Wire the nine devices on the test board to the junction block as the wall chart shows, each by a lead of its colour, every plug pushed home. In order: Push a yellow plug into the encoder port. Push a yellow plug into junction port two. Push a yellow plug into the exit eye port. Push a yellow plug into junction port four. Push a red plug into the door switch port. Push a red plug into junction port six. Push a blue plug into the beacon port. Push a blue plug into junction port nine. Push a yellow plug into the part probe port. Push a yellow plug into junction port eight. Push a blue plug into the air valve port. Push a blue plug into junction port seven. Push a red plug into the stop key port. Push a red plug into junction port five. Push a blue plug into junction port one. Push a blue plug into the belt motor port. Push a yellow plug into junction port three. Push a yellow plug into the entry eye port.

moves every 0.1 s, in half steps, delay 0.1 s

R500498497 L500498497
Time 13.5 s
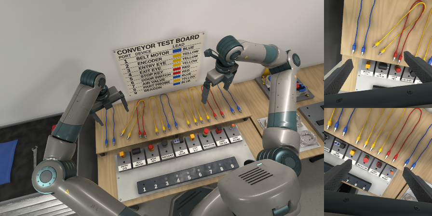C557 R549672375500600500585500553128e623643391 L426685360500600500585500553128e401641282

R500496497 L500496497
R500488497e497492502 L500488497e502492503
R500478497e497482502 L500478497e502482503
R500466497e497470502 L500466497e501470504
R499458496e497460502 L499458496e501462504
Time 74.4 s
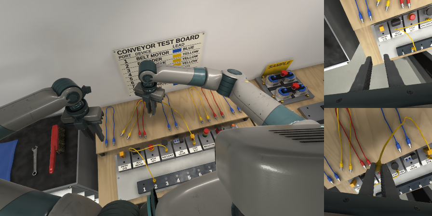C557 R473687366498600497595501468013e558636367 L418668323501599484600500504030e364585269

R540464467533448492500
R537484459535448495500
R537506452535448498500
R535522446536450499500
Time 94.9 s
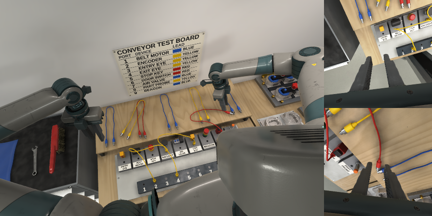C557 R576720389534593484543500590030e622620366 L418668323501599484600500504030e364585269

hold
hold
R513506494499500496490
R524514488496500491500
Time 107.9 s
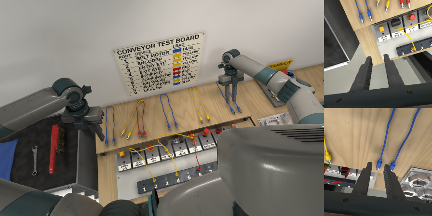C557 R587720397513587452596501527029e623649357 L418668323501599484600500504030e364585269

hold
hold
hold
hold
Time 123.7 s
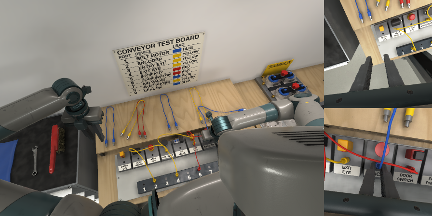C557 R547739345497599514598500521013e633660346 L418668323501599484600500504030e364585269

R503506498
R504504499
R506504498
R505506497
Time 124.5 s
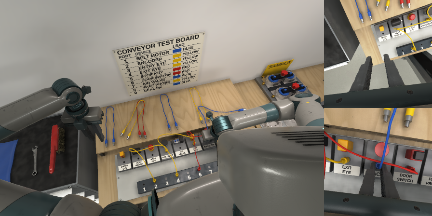C557 R547739345496599514598500522013e633660345 L418668323501599484600500504030e364585269

R504506492
R503506490
R502504496
R500502497
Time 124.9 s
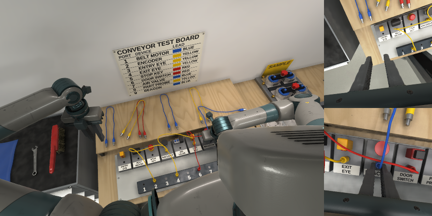C557 R548739344497599514598500521013e633660345 L418668323501599484600500504030e364585269

R500504497498498501500
R500504497
R500506497497498502500
R500508497
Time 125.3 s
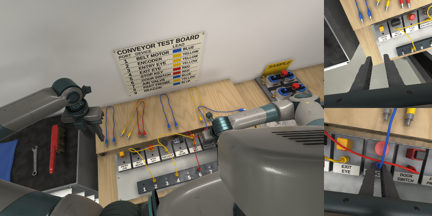C557 R548740344497599514598500522013e633660345 L418668323501599484600500504030e364585269

R500508497
R500510497
R499510496497500502500
R502512496
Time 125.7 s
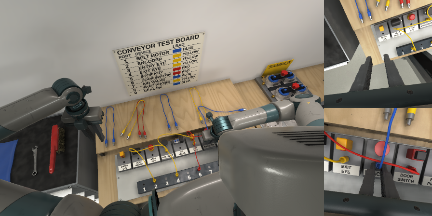C557 R548740344496599513598501522013e634660345 L418668323501599484600500504030e364585269

R502514496
R501516494496500501500
R502514496
R502514496
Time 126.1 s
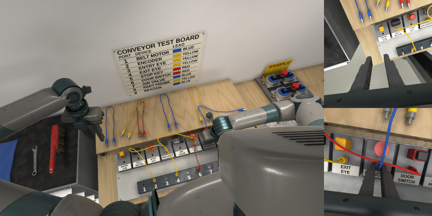C557 R548741344495599512598502522013e634660344 L418668323501599484600500504030e364585269

R502516496
hold
R502518496
hold
R504520495497498500500
hold
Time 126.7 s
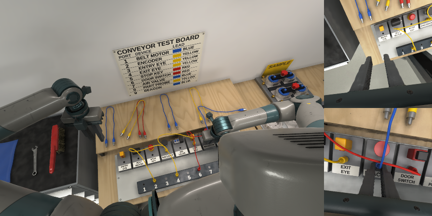C557 R548741344495599512598502522013e634660344 L418668322501599484600500504030e364585270

R502500499500500500500
hold
hold
hold
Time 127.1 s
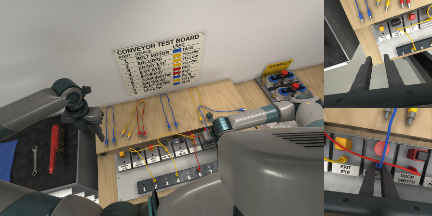C557 R548741344496599513597501522013e634661344 L418668323501599484600500504030e364585269

hold
hold
R502498499
R502496499500500497500
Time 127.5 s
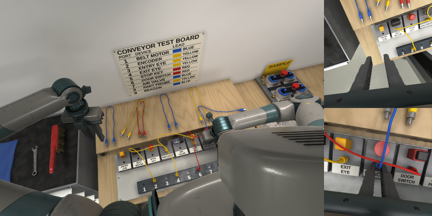C557 R548741344496599513597502522013e634660344 L418668323501599484600500504030e364585269

hold
R502498499
R502504499
R502510499
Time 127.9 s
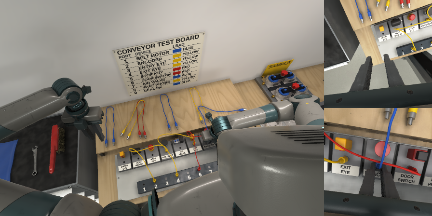C557 R548741344497599512598500522013e633661344 L418668323501599484600500504030e364585269

hold
hold
R503506500
R503500500
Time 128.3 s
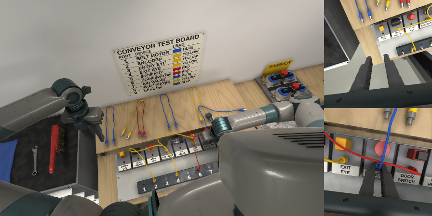C557 R548741344497599513598500522013e633661344 L418668322501599484600500504030e364585269

hold
hold
hold
R502498499
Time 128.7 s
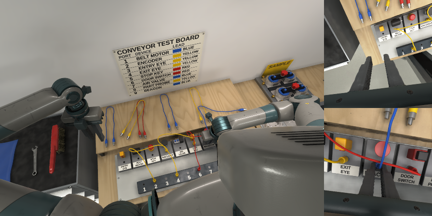C557 R548741344497599513597500522013e633661344 L418668323501599484600500504030e364585269

hold
hold
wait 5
R502498499500500500514
R502498499500500500510
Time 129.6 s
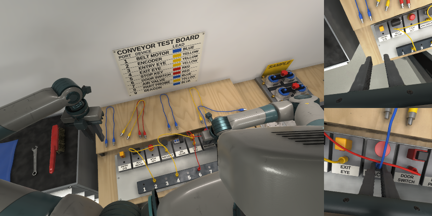C557 R548741344497599513597500522013e633661344 L418668323501599484600500504030e364585269

hold
hold
hold
R504472488494498499500
R506430474488494496500
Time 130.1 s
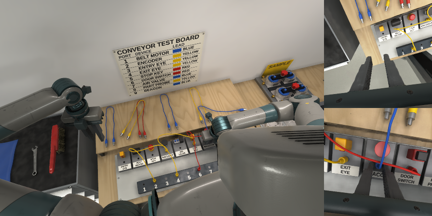C557 R548741344497599512597500522023e633661344 L418668323501599484600500504030e364585269

R509402474482488495500
R511404488481484494506
R517418507481478494500
R526426523481474494500
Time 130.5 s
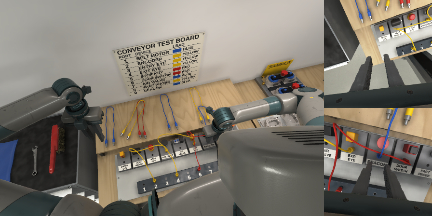C557 R549726341499600503596500529029e634654348 L418668323501599484600500504030e364585269

R539436539483472493500e520428525
R549446549483470493500
R560460558484466491500
R567472565484464491500
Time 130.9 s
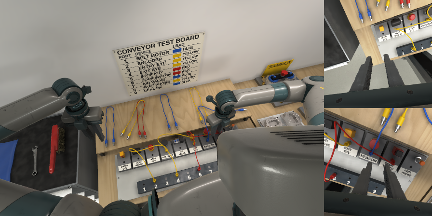C557 R555716348504600492589500546029e637643353 L418668323501599484600500504030e364585269

R575482569486464490500
R579490574488464489500
R582496579489464488500
R585504580489464488500
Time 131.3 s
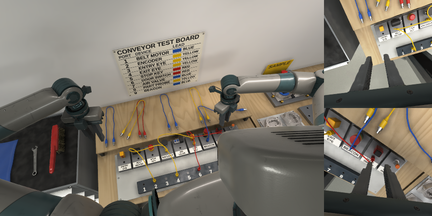C557 R568713361512598485577500564029e642634352 L418668323501599484600500504030e364585269

R586508581489466488500
R585512580491466487500e497482507
R583514576494468487500e494482509
R579518574495470489500
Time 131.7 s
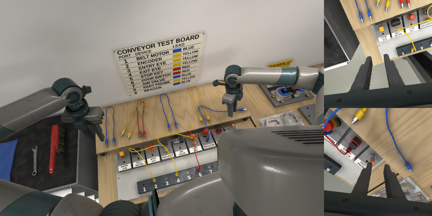C557 R585715377523596482560501580029e644630353 L418668323501599484600500504030e364585269

R573522566495474489500
R567522561496478491500
R554522550499480491500
R546520541500484493500
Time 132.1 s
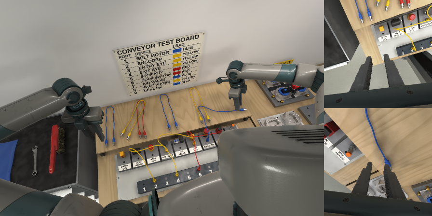C557 R596718387530594482549501587029e643629353 L418668323501599484600500504030e364585269

R530514525500488493500
R516506513
R505502504502498499500
hold
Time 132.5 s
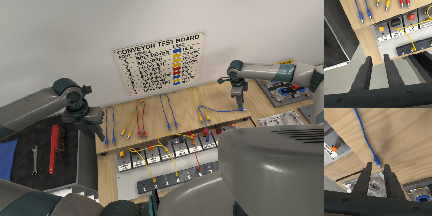C557 R601721392535592483544500590029e642630354 L418668323501599484600500504030e364585269

R500498497
hold
R502500496499492498500
R507506495497480495500
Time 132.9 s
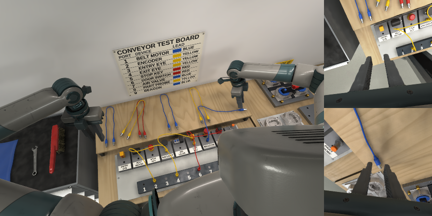C557 R601721392534593484543500590029e642630354 L418668323501599484600500504030e364585269

R510512493497468492500
R511516492498462490500
R510518490498460490500
R511518492498460490500
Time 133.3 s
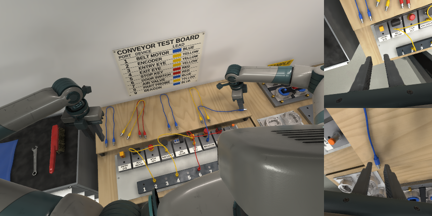C557 R602723391541590489526500597029e641631354 L418668323501599484600500504030e364585269

R511518492499462491500
R511516492500466493500
R510518493500472493500e495500503
R508522494500476493500
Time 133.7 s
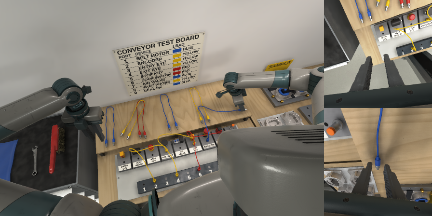C557 R604727390548588499502500600029e640632354 L418668323501599484600500504030e364585269

R505524497501482494500
R503522498
R503514498
hold
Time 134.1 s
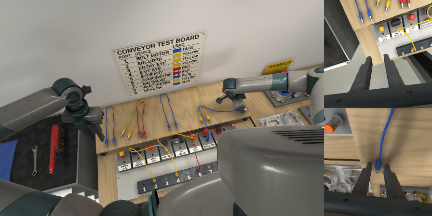C557 R605731390550586503494500600029e639633355 L418668323501599484600500504030e364585269

hold
R500498497500500500470
hold
hold
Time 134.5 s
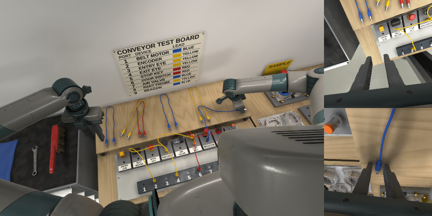C557 R605731389550586503494500600014e639633355 L418668323501599484600500504030e364585269

hold
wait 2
R496474498499500506500
R492446499500502510500
R479416498499504520500
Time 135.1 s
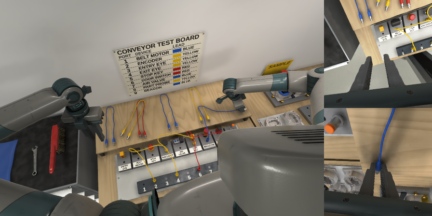C557 R604728390548588503494500600013e641631354 L418668323501599484600500504030e364585269

R468400496498506526500
R454390493497506534500
R445384492498506538500
R436384489499508544500
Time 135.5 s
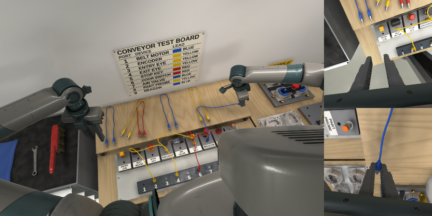C557 R597709389531595501497500600013e649622351 L418668323501599484600500504030e364585269

R428386484499510547500e542454473
R422392479499510552500e544456469
R417402472499510554500
R413422463500512556500
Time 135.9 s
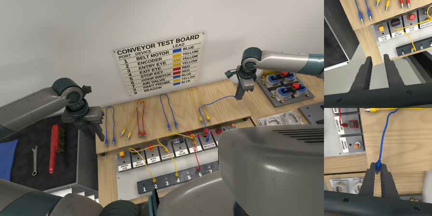C557 R584691386502600500503499600013e657615345 L418668323501599483600500504030e364585269

R412442454501514558500
R413468446504516558500
R416486442507518559500
R419504437507520559500
